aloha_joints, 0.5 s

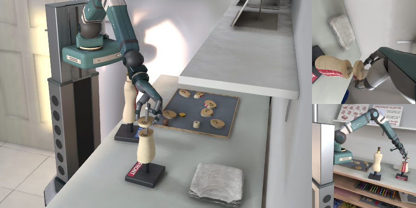R joints 22 46 86 -5 -52, 724 -289 244, 20 -60 -78, 96 29 2, 33, tips 15 13 124, 16 78 125, 6 44 68. Torso joints 730. Base. Camera 1542 -1178 861, -60 68 -42, 74 67 3
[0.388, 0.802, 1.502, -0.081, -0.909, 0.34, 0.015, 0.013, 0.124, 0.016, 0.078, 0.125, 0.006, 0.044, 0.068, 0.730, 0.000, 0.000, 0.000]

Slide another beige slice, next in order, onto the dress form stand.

[0.388, 0.873, 1.495, -0.146, -0.909, 0.19, 0.015, 0.016, 0.124, 0.016, 0.074, 0.125, 0.006, 0.043, 0.069, 0.730, 0.000, 0.000, 0.000]
